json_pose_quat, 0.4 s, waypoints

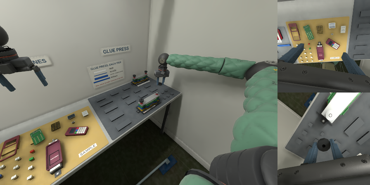R 721 -475 139, 1 0 -100, 34 94 0, 35. L 677 298 322, 0 0 -100, 0 -100 0, 110. Base. Camera 142 -34 550, 75 -31 -59, -38 -92 0
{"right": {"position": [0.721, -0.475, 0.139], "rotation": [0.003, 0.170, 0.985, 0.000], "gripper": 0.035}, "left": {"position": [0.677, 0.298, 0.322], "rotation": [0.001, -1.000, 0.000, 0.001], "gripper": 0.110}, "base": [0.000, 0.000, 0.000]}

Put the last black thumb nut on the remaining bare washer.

{"right": {"position": [0.676, -0.427, 0.151], "rotation": [0.001, -0.153, 0.988, 0.000], "gripper": 0.029}, "left": {"position": [0.676, 0.298, 0.323]}}
